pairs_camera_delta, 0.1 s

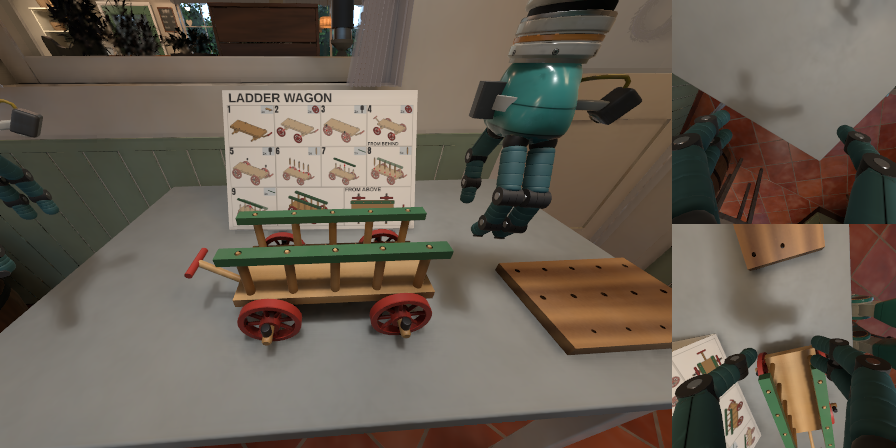R 179 -20 279, -2 81 58, -13 58 -81, 59, tips 0 -39 145, 12 38 147, -12 37 146. L -396 8 280, 0 81 59, 58 48 -66, 118, tips 0 69 145, 12 -67 147, -12 -67 147. Base. Head -3 36. Camera 1051, 0 -81 -58

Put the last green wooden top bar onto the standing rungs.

R: position x=+48 y=+9 z=-4 rotation rx=+0.0 ry=+1.9 rz=+0.8 grip=+1 thumb thumb_x=+0 thumb_y=+0 thumb_z=+0 index index_x=+0 index_y=+0 index_z=+0 middle middle_x=+0 middle_y=+0 middle_z=+0 | L: position x=+0 y=+0 z=+0 rotation rx=+0.0 ry=+0.0 rz=+0.0 grip=+1 thumb thumb_x=+0 thumb_y=+0 thumb_z=+0 index index_x=+0 index_y=+0 index_z=+0 middle middle_x=+0 middle_y=+0 middle_z=+0 | head pan=-0.1 tilt=-0.1
